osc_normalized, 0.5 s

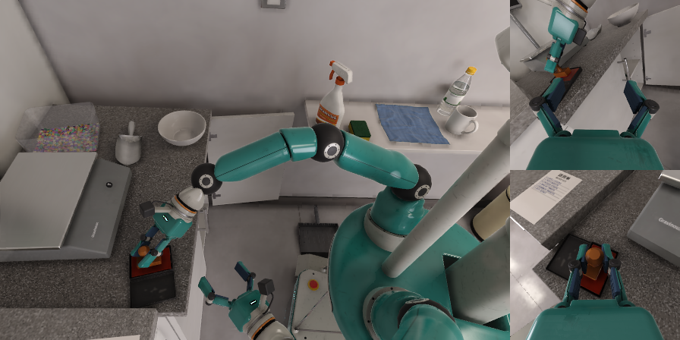R 687 206 383, 46 69 -56, 83 -56 0, 23. L 508 187 361, 80 -60 -7, -57 -70 -44, 96. Camera 396 442 1048, 12 -64 -76, -97 -24 5

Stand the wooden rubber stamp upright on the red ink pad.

[-0.007, 0.001, 0.000, 0.000, -0.003, -0.001, -0.21, 0.000, 0.000, 0.000, 0.000, 0.000, 0.000, -1.00]
